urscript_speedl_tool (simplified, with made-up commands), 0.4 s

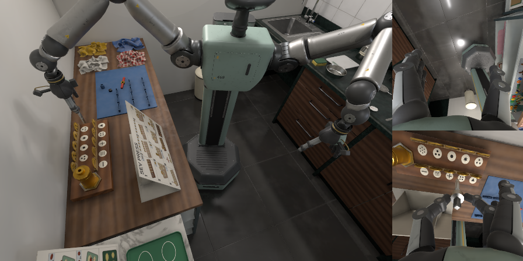R -520 635 608, 1 100 1, -54 0 84, 23, tips 0 -22 145, 23 82 144, 0 18 146, -23 79 145. L 563 691 444, 0 100 0, -100 0 2, 126, tips 0 76 145, 23 -74 147, 0 -74 147, -23 -74 147. Base. Camera 1706, 3 79 61, 100 -4 0

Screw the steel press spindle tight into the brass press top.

right: speedl(in_tool([0.081, -0.215, 0.000, 0.00, -0.01, -0.48]), a=5)
right: rq_move(239)
right: set_thumb([0.000, 0.000, 0.000])
right: set_index([0.000, 0.000, 0.000])
right: set_middle([0.000, 0.000, 0.000])
right: set_ring([0.000, 0.000, 0.000])
left: speedl(in_tool([0.000, 0.000, 0.000, 0.00, 0.00, 0.00]), a=5)
left: rq_move(0)
left: set_thumb([0.000, 0.000, 0.000])
left: set_index([0.000, 0.000, 0.000])
left: set_middle([0.000, 0.000, 0.000])
left: set_ring([0.000, 0.000, 0.000])
set_base([0.000, 0.000, 0.000])
